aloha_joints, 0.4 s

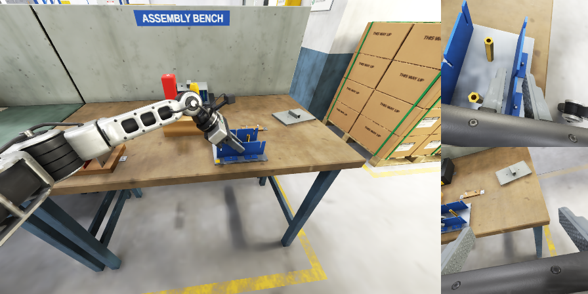R joints 10 71 48 125 -93 94 15, 376 -398 294, 83 15 -54, 17 -98 0, 110. L joints 76 24 -76 79 -82 57 -33, 535 -35 52, 11 -68 -72, -99 -16 0, 23. Torso joints 338. Base. Camera 126 4 373, 78 4 -63, 5 -100 0
[1.328, 0.416, -1.324, 1.381, -1.426, 0.999, -0.579, 0.21, 0.166, 1.231, 0.837, 2.184, -1.630, 1.636, 0.268, 1.00, 0.338, 0.000, 0.000, 0.000]

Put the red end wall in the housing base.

[1.339, 0.414, -1.325, 1.382, -1.426, 1.008, -0.570, 0.26, 0.166, 1.231, 0.837, 2.184, -1.630, 1.636, 0.267, 1.00, 0.338, 0.000, 0.000, 0.000]
